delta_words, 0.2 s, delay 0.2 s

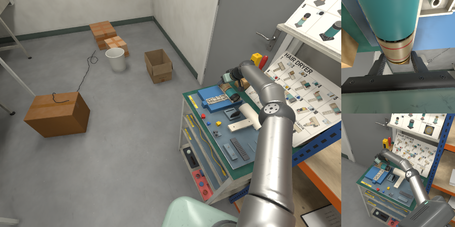R 333 663 778, -19 84 51, -94 0 -35, 58. Camera 1546, 0 78 62, 100 0 0

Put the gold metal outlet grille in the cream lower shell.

R down 1 open 15
